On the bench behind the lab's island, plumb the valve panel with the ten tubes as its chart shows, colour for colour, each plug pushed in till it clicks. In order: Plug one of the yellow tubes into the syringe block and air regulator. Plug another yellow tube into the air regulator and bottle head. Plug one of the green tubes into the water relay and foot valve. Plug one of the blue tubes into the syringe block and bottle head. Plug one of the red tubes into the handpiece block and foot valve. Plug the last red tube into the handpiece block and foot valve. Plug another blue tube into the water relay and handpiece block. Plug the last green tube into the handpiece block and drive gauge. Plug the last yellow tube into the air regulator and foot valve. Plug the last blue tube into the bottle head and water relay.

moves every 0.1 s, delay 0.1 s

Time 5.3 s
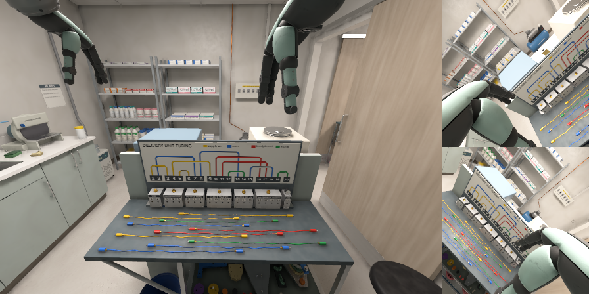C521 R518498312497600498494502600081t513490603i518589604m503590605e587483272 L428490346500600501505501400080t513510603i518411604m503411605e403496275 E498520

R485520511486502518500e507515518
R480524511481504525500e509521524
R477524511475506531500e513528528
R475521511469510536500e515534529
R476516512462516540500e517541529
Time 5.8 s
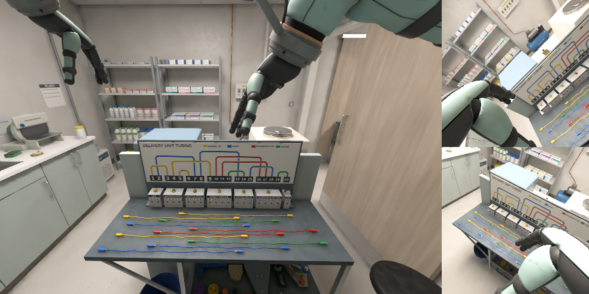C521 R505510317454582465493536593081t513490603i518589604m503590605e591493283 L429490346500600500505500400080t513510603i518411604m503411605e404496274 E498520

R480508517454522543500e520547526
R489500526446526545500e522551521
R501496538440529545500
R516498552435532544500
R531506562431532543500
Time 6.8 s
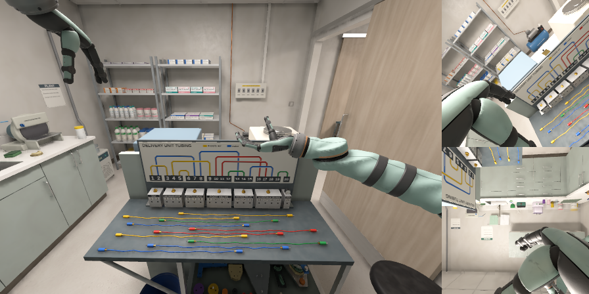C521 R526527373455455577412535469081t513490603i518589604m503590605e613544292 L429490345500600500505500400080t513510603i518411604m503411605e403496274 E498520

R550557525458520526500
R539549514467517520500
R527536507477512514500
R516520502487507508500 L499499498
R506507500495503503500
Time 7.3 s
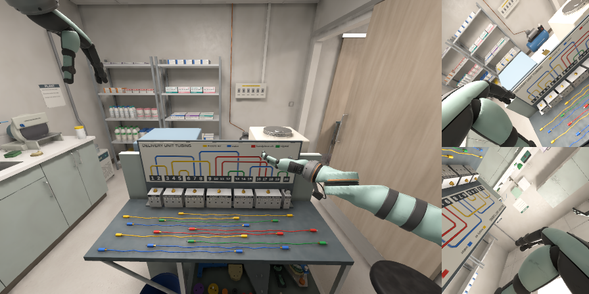C521 R549555384492505600402484493081t513490603i518589604m503590605e620557285 L429490345500600500505500400080t513510603i518411604m503411605e403496274 E498520

R500500499499501501500
hold
hold
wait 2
R499497498
R499496497
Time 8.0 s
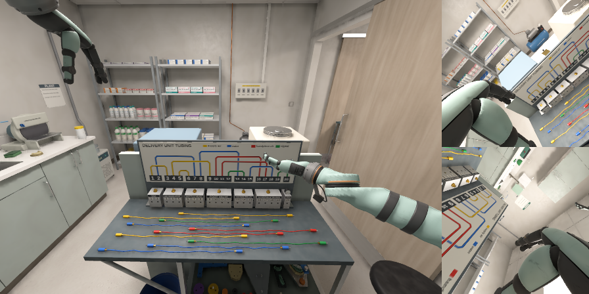C521 R550556385494507600402482495081t513490603i518589604m503590605e620559284 L429490345500600500505500400080t513510603i518411604m503411605e403496274 E498520

hold
hold
hold
R503503499498501501500
R514518500489506507500
R532544499475514516500e506510489
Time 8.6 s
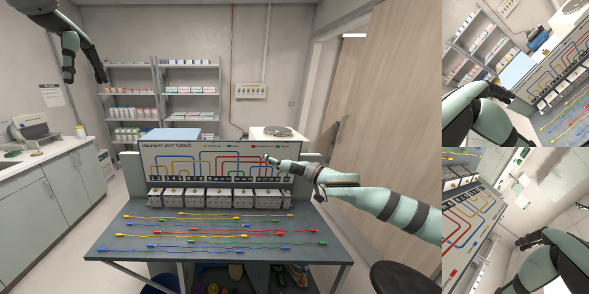C521 R551557384494508599402481496081t513490603i518589604m503590605e620558284 L429490345500600500505500400080t513510603i518411604m503411605e403496274 E498520

R549574493461523525500
R561595478451532532500
R564607458446538535500e513521467
R558604440447540532500e512518465
R546588432452539526500e510513468
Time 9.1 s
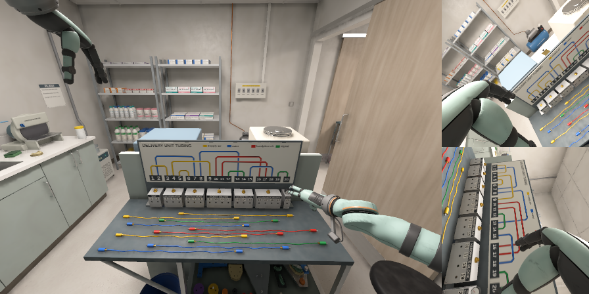C521 R579602374513578561433461564081t513490603i518589604m503590605e626568271 L429490345500600500505500400080t513510603i518411604m503411605e403496274 E498520

R532565436462533519500e507508474
R519539454475522512500e504505483
R508516477487511505500e501503494
hold
hold
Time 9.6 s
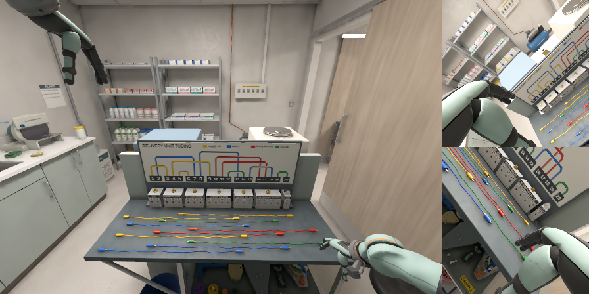C521 R595634346499600501484499599081t513490603i518589604m503590605e630572259 L429490346500600500505500400080t513510603i518411604m503411605e403496275 E498520

hold
hold
L500500498
L501506503499500501500
L504516510498500502500
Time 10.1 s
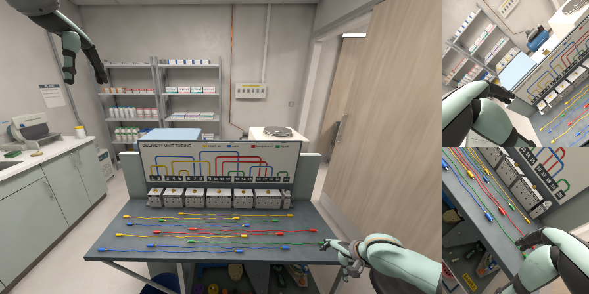C521 R595634346500600500484500599081t513490603i518589604m503590605e630572259 L429490346500600500505500400080t513510603i518411604m503411605e403496274 E498520

L507529517498500503500e500515516
L510542523497501504500e499523522
L513554527496502504500e499529525
R499498499 L516564527497502504500e498536527
L518574524497503504500e496544525
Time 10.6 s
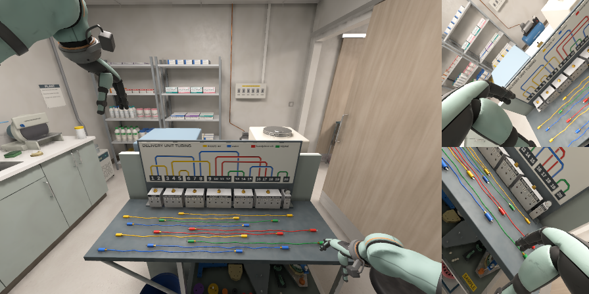C521 R595634346500600500484500599081t513490603i518589604m503590605e630572259 L433510357493600495504495400080t513510603i518411604m503411605e403506284 E498520

L519582520498504502500e495551524
L519588514499504501500e494559521
Re500501500 L516593507499504500500e493566516
L512596500499503500500e492571508
L508597491e491573499
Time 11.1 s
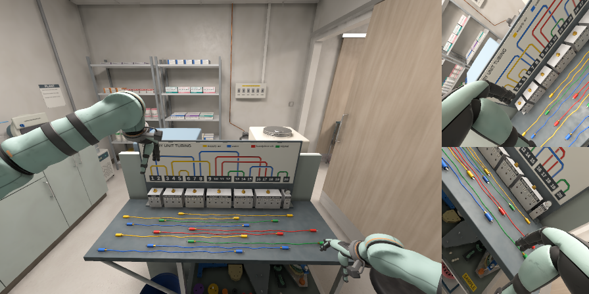C521 R594634346500600500484500599081t513490603i518589604m503590605e630572258 L444558367488599492497491400080t513510603i518411604m503410605e399536296 E498520

L505595482e492573491
L504587475501499499500e493570482
L504579469502499498500e494567475
L504568466503498497500e495560470
L503556466503497496500e496553467
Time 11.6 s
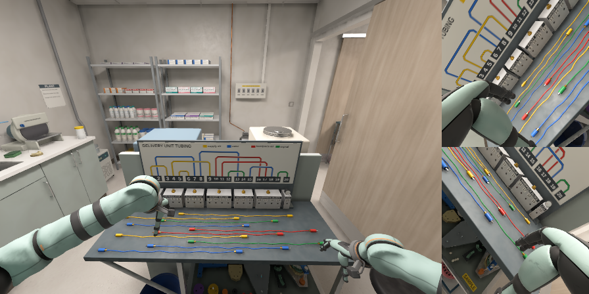C521 R594635346500600500484500599081t513490603i518589604m503590605e630572258 L448608357490599493497493400080t513510603i518411604m503410605e395575289 E498520

L503544467503497495500e498545467
L503534470503497496500e499536468
L502525474502497496500e500527472
L501517480501498497500e500520478
L500511486501498498500e501514485
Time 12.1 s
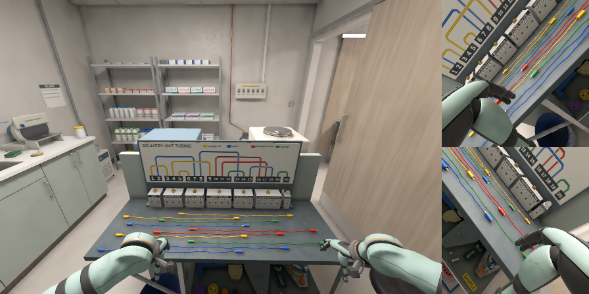C521 R594634346500600500484500599081t513490603i518589604m503590605e630572259 L450632341498600499503499400080t513510603i518411604m503410605e394598271 E498520

L500504492
L500500497
hold
hold
hold
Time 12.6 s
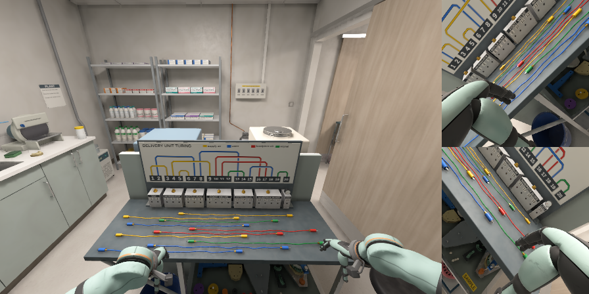C521 R594634346500600500484500599081t513490603i518589604m503590605e630572259 L451635337500600500504500400080t513510603i518411604m503410605e394601267 E498520

hold
L499498499
L498497498
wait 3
Lm500502500
Li498500500m500517498
Li496500500m500540486
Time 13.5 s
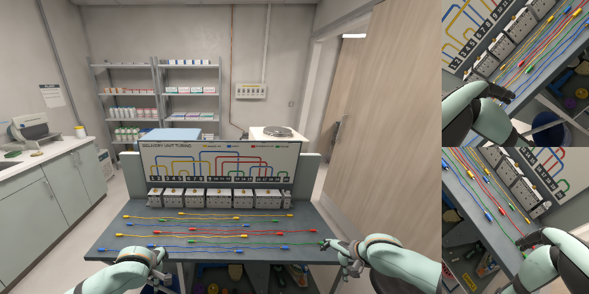C521 R594634346500600500484500599081t513490603i518589604m503590605e630572259 L451634337500600500504500400080t513510603i518411604m503411605e394601267 E498520

Li496500500m501548466
Li497500500m502535461
Lm502515470
hold
hold
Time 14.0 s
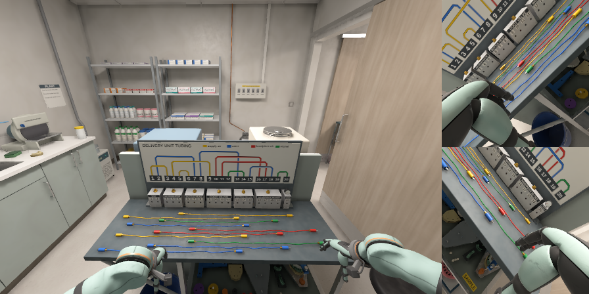C521 R594634346500600500484500599081t513490603i518589604m503590605e630572259 L451634337500600500504500400061t513510603i513411604m505463567e394601267 E498520

hold
Rm500498500
Ri498500500m500483498
Ri496500500m500460486
Ri496500500m501452466
Ri497500500m502465461
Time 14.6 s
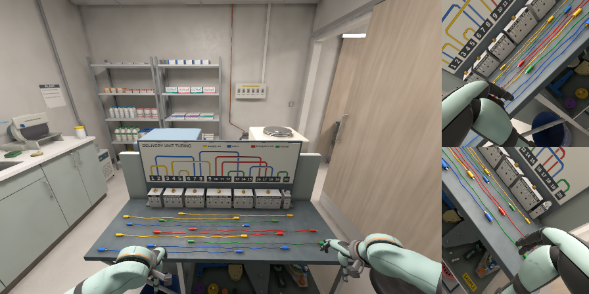C521 R594634346500600500484500599078t513490603i516589604m503572603e630572259 L451634337500600500504500400061t513510603i513411604m506463563e394601267 E498520

Rm502485470
hold
hold
hold
B504501500
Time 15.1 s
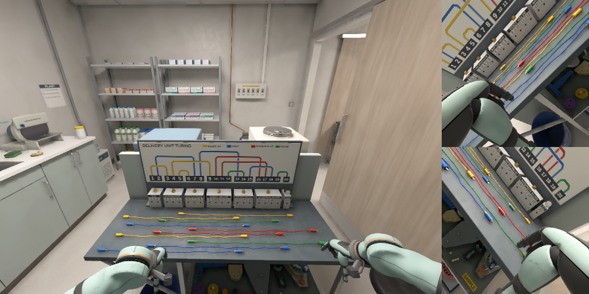C521 R594634346500600500484500599061t513490603i513589604m505537563e630572259 L451634337500600500504500400061t513510603i513411604m506463563e394601267 E498520

B513502499
B524504497
B534505496
B543507495
B551508494
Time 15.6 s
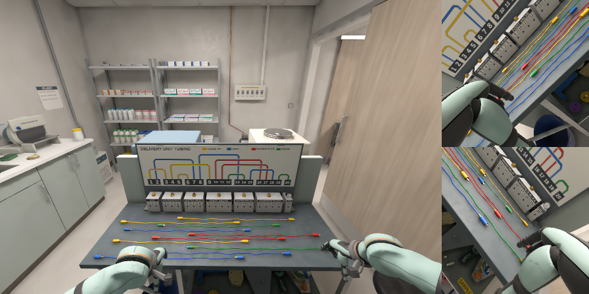C520 R594634347500600501484499599061t513490603i513589604m506537563e629572262 L450634338500600500504500400061t513510603i513411604m506463563e394601269 E498520

B557509493
B560510493
B560510493
B559509494
B557509494
